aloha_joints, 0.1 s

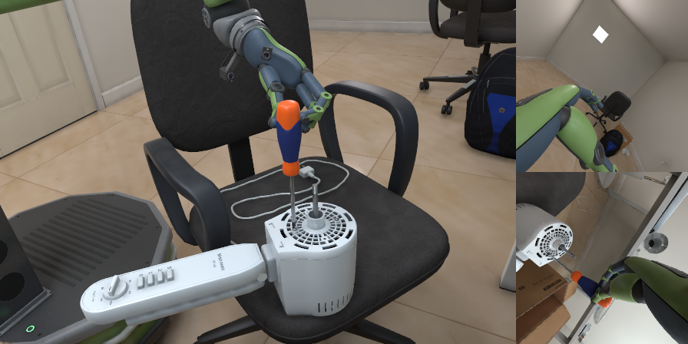R joints 94 57 22 121 37 -95 -104, 10 -722 771, -92 -34 -20, 39 -87 -30, 21, tips 26 49 145, 23 88 145, 6 82 146. L joints -21 51 0 139 -4 -83 56, 533 -86 1014, 38 -88 -27, -92 -36 -12, 118, tips 15 27 141, 23 -110 144, 6 -110 144. Torso joints 524. Camera -432 -980 987, 72 47 -52, 50 -86 -10
[-0.364, 0.896, 0.003, 2.427, -0.074, -1.444, 0.975, 1.00, 0.015, 0.027, 0.141, 0.023, -0.110, 0.144, 0.006, -0.110, 0.144, 1.645, 0.999, 0.385, 2.111, 0.643, -1.666, -1.807, 0.18, 0.026, 0.049, 0.145, 0.023, 0.088, 0.145, 0.006, 0.082, 0.146, 0.524]

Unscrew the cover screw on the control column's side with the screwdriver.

[-0.364, 0.895, 0.003, 2.426, -0.073, -1.442, 0.975, 1.00, 0.015, 0.027, 0.141, 0.023, -0.110, 0.144, 0.006, -0.110, 0.144, 1.645, 0.995, 0.386, 2.114, 0.646, -1.660, -1.810, 0.05, 0.027, 0.085, 0.132, 0.023, 0.065, 0.143, 0.006, 0.068, 0.143, 0.524]
